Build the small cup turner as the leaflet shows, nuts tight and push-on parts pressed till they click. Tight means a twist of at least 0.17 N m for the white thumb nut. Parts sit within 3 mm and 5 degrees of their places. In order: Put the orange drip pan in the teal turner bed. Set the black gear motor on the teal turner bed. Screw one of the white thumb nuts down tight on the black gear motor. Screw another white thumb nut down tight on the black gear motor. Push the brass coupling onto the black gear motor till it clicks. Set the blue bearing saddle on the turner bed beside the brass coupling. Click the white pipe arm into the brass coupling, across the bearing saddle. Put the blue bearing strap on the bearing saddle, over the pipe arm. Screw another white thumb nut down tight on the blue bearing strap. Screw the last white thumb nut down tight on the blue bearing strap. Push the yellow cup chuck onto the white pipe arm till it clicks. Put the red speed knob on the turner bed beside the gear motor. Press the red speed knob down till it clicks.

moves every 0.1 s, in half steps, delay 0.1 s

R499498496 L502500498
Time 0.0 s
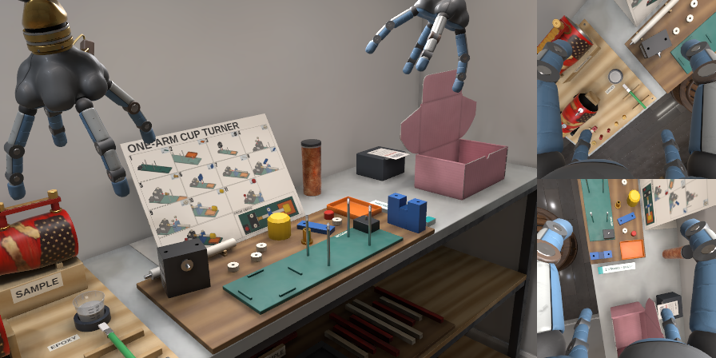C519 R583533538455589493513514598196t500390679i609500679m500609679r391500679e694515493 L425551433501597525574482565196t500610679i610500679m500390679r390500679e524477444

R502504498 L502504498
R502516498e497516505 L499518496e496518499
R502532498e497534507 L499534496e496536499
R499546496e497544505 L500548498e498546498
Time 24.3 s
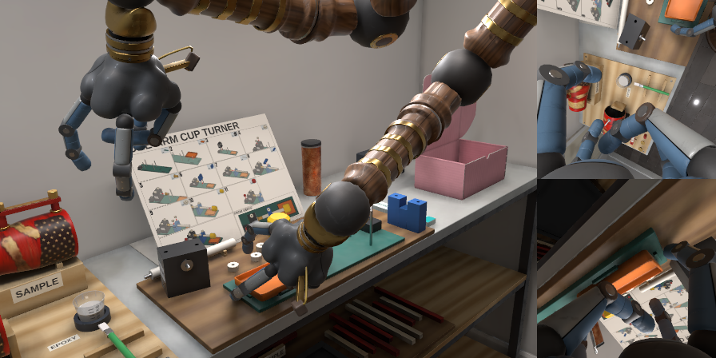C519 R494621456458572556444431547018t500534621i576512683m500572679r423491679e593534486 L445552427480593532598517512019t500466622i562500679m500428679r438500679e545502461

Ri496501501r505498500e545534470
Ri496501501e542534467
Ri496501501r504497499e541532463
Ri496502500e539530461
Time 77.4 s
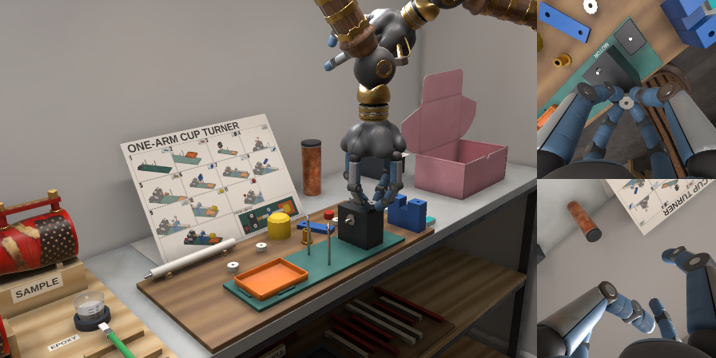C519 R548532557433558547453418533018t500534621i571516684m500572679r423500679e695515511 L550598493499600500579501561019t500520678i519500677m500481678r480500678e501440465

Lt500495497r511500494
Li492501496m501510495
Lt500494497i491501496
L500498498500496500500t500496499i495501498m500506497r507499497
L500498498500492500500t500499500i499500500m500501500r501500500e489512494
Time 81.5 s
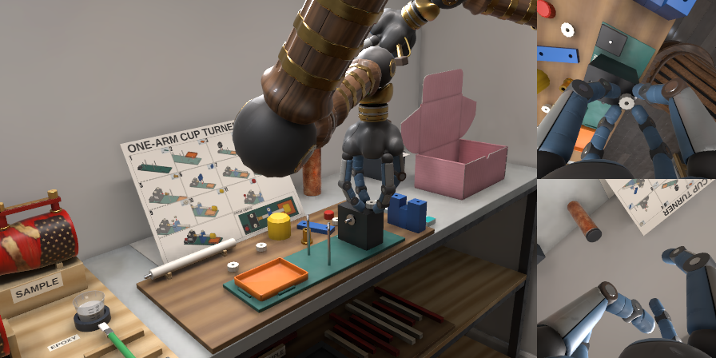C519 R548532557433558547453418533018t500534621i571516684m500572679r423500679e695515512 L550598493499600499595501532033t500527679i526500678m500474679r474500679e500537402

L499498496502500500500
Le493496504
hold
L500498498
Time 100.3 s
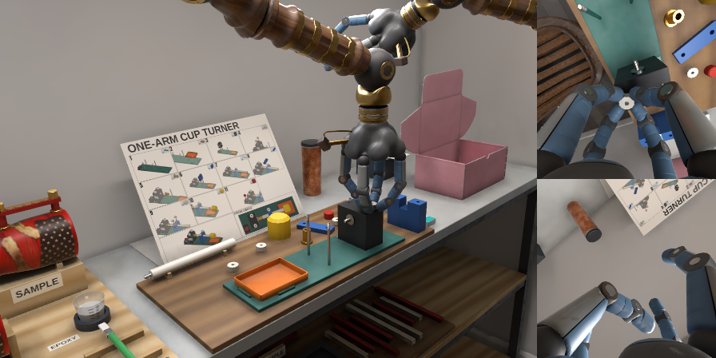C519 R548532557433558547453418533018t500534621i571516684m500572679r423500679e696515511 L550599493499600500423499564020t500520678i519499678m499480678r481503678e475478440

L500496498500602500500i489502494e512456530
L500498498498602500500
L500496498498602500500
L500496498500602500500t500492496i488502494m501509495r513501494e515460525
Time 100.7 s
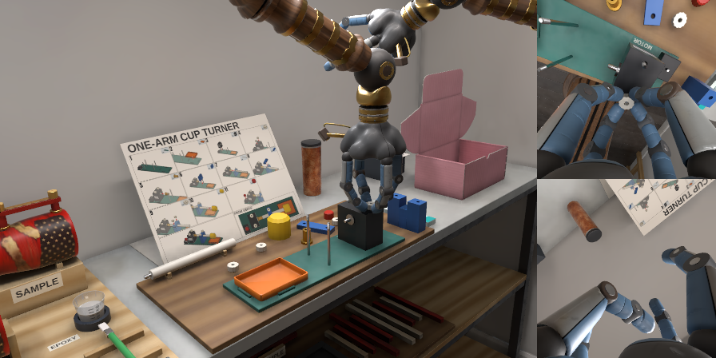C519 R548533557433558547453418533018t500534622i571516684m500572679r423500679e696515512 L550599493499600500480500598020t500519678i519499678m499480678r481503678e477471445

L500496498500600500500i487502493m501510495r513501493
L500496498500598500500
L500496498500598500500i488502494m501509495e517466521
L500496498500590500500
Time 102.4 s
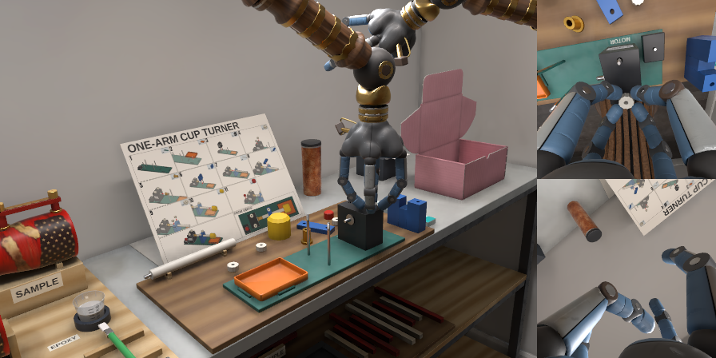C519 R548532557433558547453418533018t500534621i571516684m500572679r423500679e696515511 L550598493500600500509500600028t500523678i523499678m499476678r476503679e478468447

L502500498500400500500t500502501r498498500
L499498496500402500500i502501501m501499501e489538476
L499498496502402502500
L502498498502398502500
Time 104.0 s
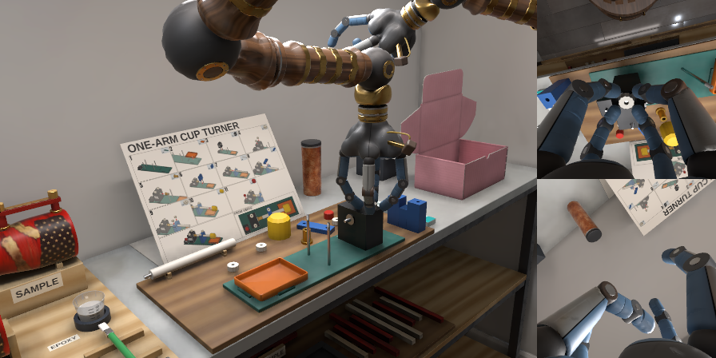C519 R548532557433558547453418533018t500534621i571516684m500572679r423500679e696515511 L550598493500600499480499402033t500526679i526500679m500473679r474500679e477509421

L499500496502390500500
L500498498502392500500e537558464
L500498498500392502500
L500498498500392502500e549556469
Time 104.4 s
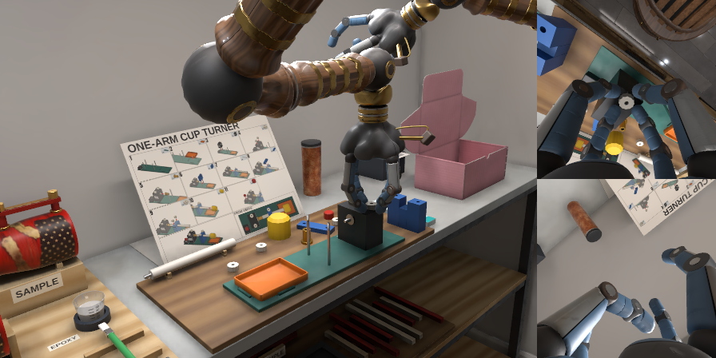C519 R548532557433558547453418533018t500534622i571516684m500572679r423500679e696515511 L550598493500600500567500425033t500526679i526500679m500473679r474500679e487525410

L501500496502392502500
L501500496502392502500e557554468
L501500496500392502500
L500500498500392502500e564544474
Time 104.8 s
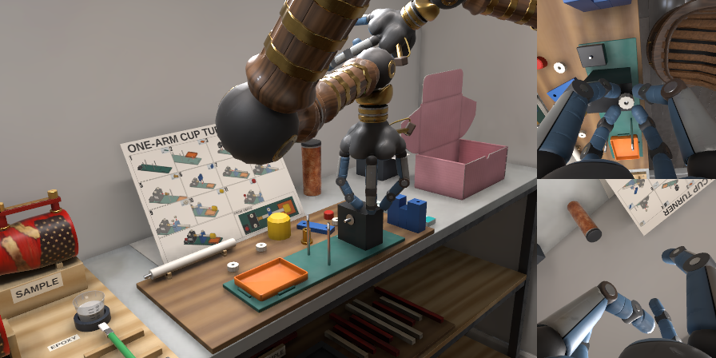C519 R548533557433558547453418533018t500534621i571516684m500572679r423500679e696515512 L550598493500600500600500498033t500526679i526500679m500473679r474500679e500538402

L502500498502394502500
L499498496502428502500e542524485
L501498496500472502500
hold
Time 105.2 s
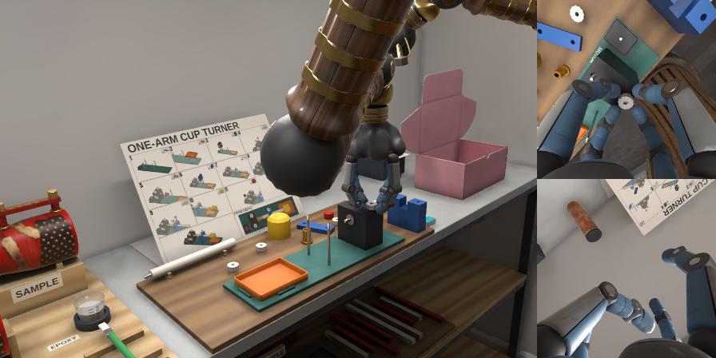C519 R548532557433558547453418533018t500534622i571516684m500572679r423500679e695515512 L550598493500600500583500556033t500526679i526500679m500473679r474500679e509543398

L500500498
hold
hold
L502498498502506500500i496500500m500504500r505500500
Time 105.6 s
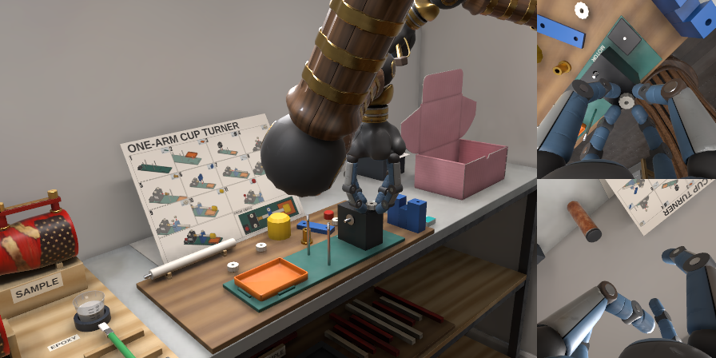C519 R548533557433558547453418533018t500534622i571516684m500572679r423500679e695515512 L550598493499600499582501558034t500526679i526500679m500473679r474500679e509543398

L502498498502510500500i495500500
L500500498500516500500i495500500m500505500r505500500
L500500498500526500500t500498499i498500499m500502499r502500499
L500498498500556500500t500493497i492500496m500508496r508500496e463476520
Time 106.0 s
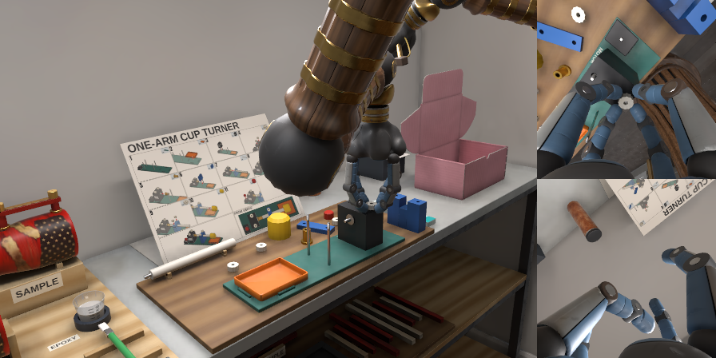C519 R548532557433558547453418533018t500534621i571516684m500572679r423500679e695515512 L550599493499600500587501549029t500526679i521500679m500477679r478500679e507542399

L500498498500588500500t500487494i485500491m500515491r516500491
L498498498500604500500t500486493i480500488m500521488r521500488e434450534
L500498498498608498500m501519489
L500496498498608498500m502518490r520497488e439440541
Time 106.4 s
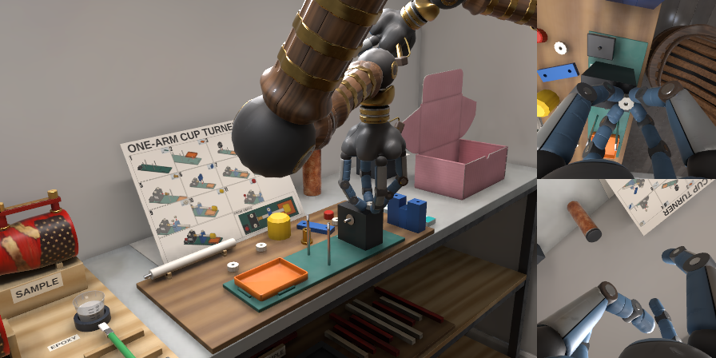C519 R548532557433558547453418533019t500534622i571516684m500572679r423500679e695515512 L550599493499600500599501486019t500519676i519499677m498480677r480503678e494533405

L500496498500608498500
L500496498500608498500e449438541
L500496498500608498500i482501490m502517491
L500496498500608498500e460436543
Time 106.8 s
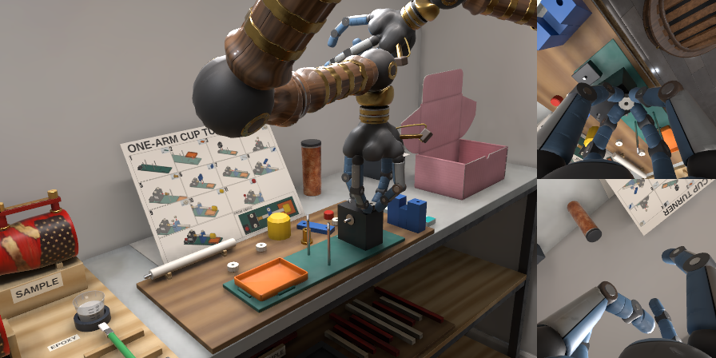C519 R548533557433558547453418533018t500534621i571516684m500572679r423500679e696515511 L550599493499600500558501418019t500519676i519499677m499481677r481503678e483520413

L500496498500608500500
L500496500498608500500
L500496500498608498500i482501490r519496489e477436546
L500496500500606498500
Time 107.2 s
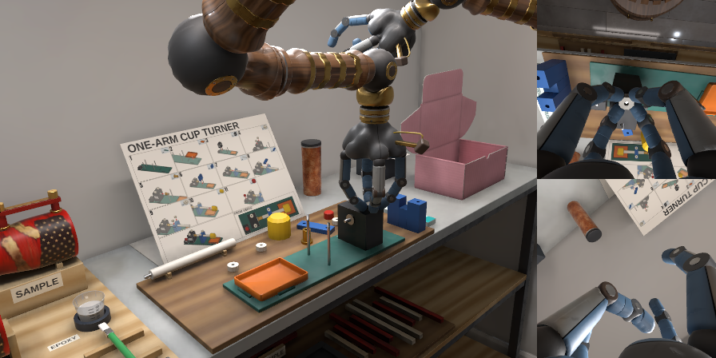C519 R548533557433558547453418533018t500534622i571516684m500572679r423500679e696515511 L550599493499600500480499402019t500519676i519500677m499481677r481503678e477507422

L500496498500606498500e484438540
L500496498500604500500
L500496500500604500500i482502490m503516491r519495489
L500496500498604500500e498444539
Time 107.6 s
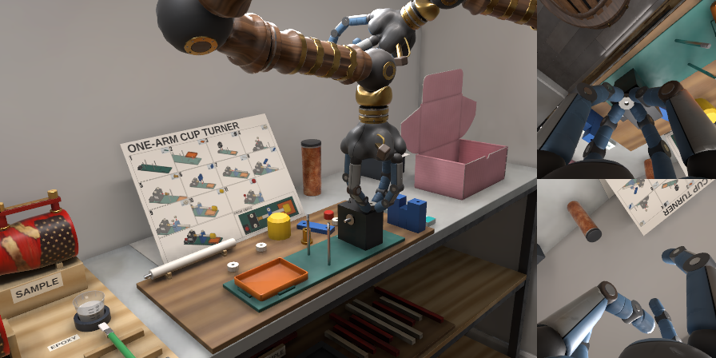C519 R548533557433558547453418533018t500534621i571516684m500572679r423500679e696515512 L550599493499600500416499446019t500519676i519499677m498481677r481503678e474495430

L502496498498602500500
L502496498500602500500e501446535
L502496498500602498500
L502496498500602498500
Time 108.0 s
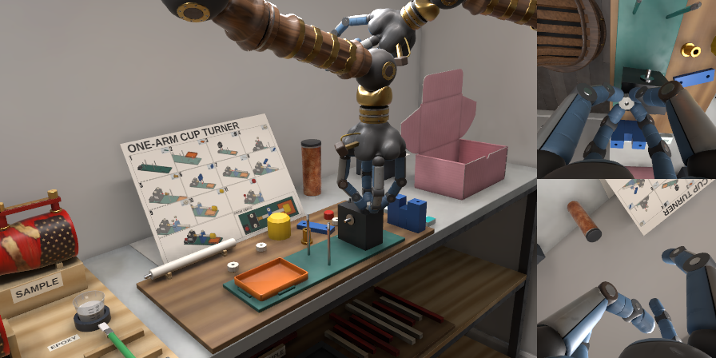C519 R548533557433558547453418533018t500534621i571516684m500572679r423500679e696515511 L550599493499600500402499520019t500519676i519499677m498481677r481503677e474483438

L502496498500602500500i482504489m505516490r519493489e511454532
L502496498500604500500
L502496498500604500500i482508489m508516490r518490489
L499496496498604500500i482511489m510515491r516489490e514456530
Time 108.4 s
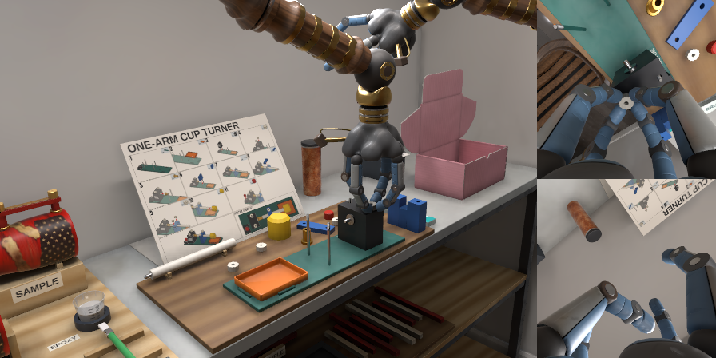C519 R548533557433558547453418533018t500534622i571516684m500572679r423500679e696515511 L550599493499600500444500583018t500519676i519494677m495481676r483506677e476474444

L499496496498604500500i481513489m512515492r516487491
L499496496500584500500i481514488m514515491r515485490
L497496496500544500500t500490494r515488491
Li480515488
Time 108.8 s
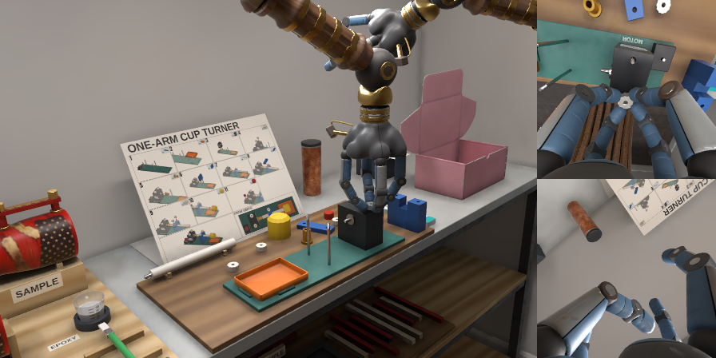C519 R548532557433558547453418533018t500534621i571516684m500572679r423500679e696515512 L550599493499600500506500600018t500519676i520495677m496482676r483504676e479467448

Li480516488m513514492r515487491
hold
L498496498500514500500t500485492i473516482m513520488r520486487e503494504
L498496498500542500500t500484490i471517480m513521486r522486486
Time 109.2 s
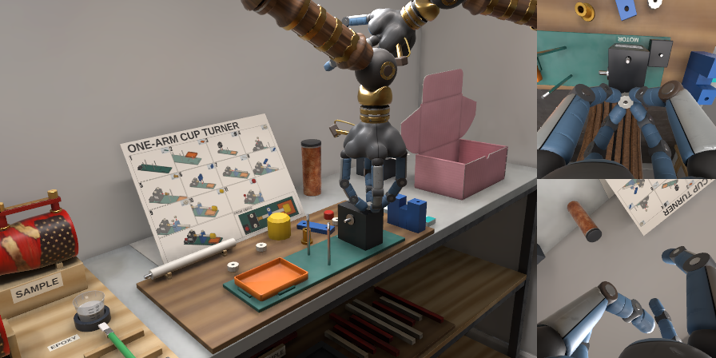C519 R548532557433558547453418533019t500534622i571516684m500572679r423500679e695515512 L550599493499600500507500600018t500519676i520495677m497482676r483504677e479467448

L498496498500550500500e509480512
L498496498502530500500i472518481m514521486r521485486
Lt500483489m514520487r521494487
hold
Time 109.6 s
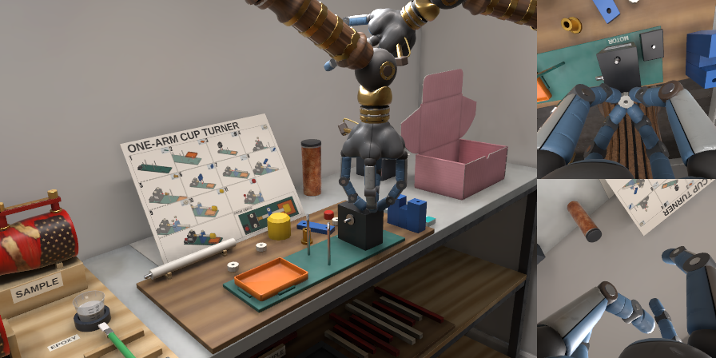C519 R548533557433558547453418533018t500534621i571516684m500572679r423500679e696515511 L550599492499600500532500595018t500520676i520495677m496483676r483497676e480464450

L498496500500502500500t499482489i472519481m515519488r520495488
hold
hold
L498498500500532500500
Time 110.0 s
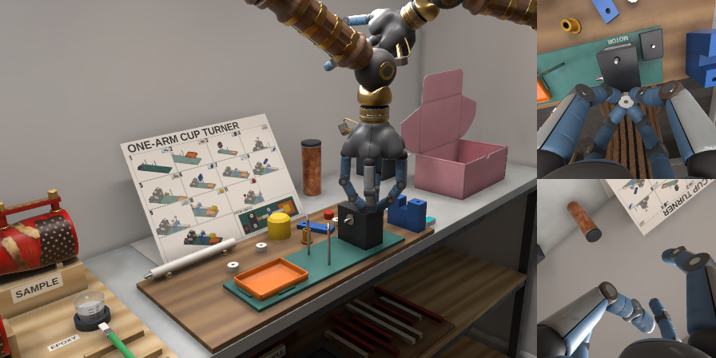C519 R548532557433558547453418533018t500534622i571516684m500572679r423500679e696515512 L550599492499600500532500595018t500520676i520496677m497482676r483498677e480464450

L498498500500556500500i471518480r520496488
L500498498500542500500i472504480m507521487r522497486
Lt500486491i480491487m505526484r520498487
Lt500488493i484484491m503528482r516500490
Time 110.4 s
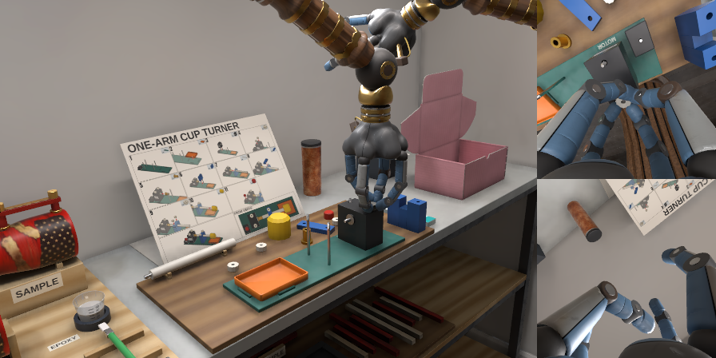C519 R548532557433558547453418533018t500534621i571516684m500572679r423500679e696515512 L551598492500600499556501583018t500516675i511516671m505479677r486497675e481462451

Lr515500490
Lt500505500i504499500m501503497r495500500
L490500500t500507500i505501500m501495500r495499500
Lt500509500m502495500r495499500
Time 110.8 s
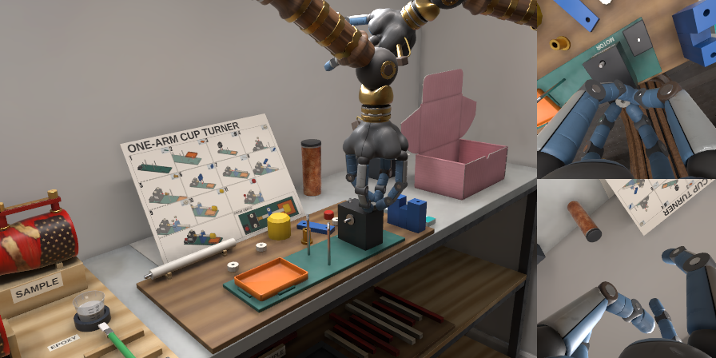C519 R548533557433558547453418533018t500534621i571516684m500572679r423500679e695515512 L551598493500600500556500583021t500518674i511516671m503478677r483498676e481462451

Lt500504500i505500500m503495499r495498500
Lt500499500i505499500m501494500r495498500
Li505499500m499497500r495498500
Lt500499501i505496500m498499501r495501499
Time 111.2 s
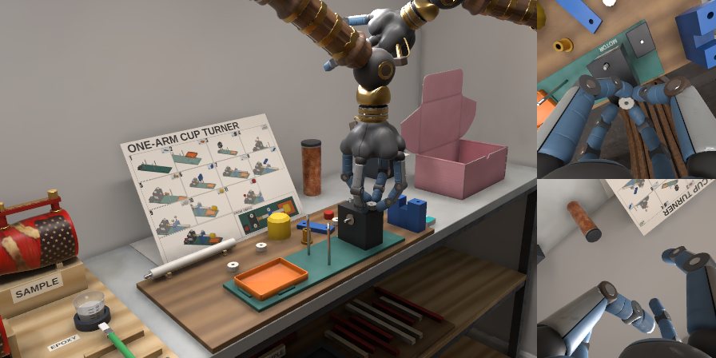C519 R548533557433558547453418533018t500534622i571516684m500572679r423500679e695515512 L550599493499600500556501583032t500523675i518516671m506472677r476496676e481462451

Lt500502503i509492505m496501502r495503501
Lt500504503i506492504r497503502
Lt500504503i502492503m497501501r500502502
Li500493502
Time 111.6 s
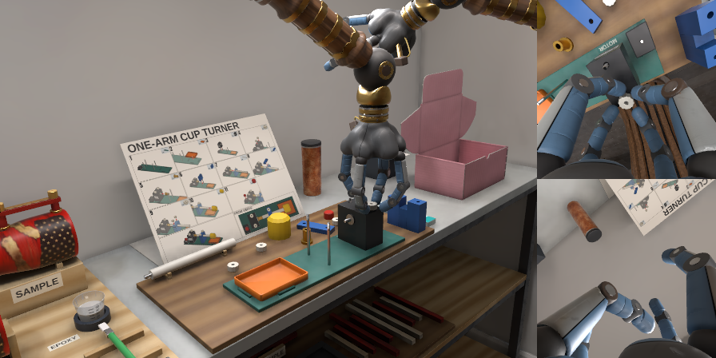C519 R548533557433558547453418533018t500534621i571516684m500572679r423500679e696515512 L550599493499600500556501583034t500525677i526507675m502472679r471499677e481462451

Li499494502r501501501
Li500497502m499501500
L500496498t500501500i502499502
L500486498e503486505
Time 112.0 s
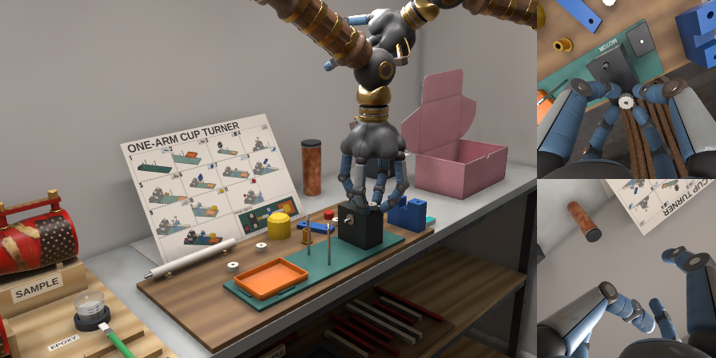C519 R548533557433558547453418533019t500534622i571516684m500572679r423500679e696515512 L550599493499600500556501583035t500527679i526501677m501472679r472500678e481462451

L499476496500498500500i501499501
L499464496500486500500
L498458498500472500500
L495464497500454500500
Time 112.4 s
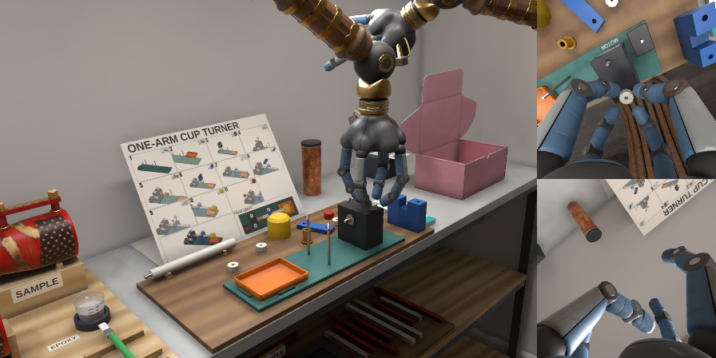C519 R548533557433558547453418533018t500534621i571516684m500572679r423500679e696515512 L550593493499600500550500587035t500528679i527500679m500473679r472500679e479457450

L493474495500440500500
L486482493500434500500e482504483
L482486493500432500500
L478488492500430500500
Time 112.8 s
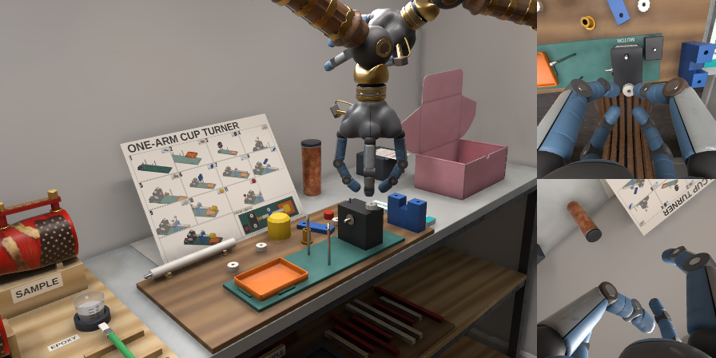C519 R548532557433558547453418533019t500534622i571516684m500572679r423500679e696515512 L548588493500600500514500599035t500528679i527500679m500473679r472500679e476458447

L476490491500430500500
L471492490502430502500e474512471
L469494488502430502500e476510472
L465496489500430500500e475516468
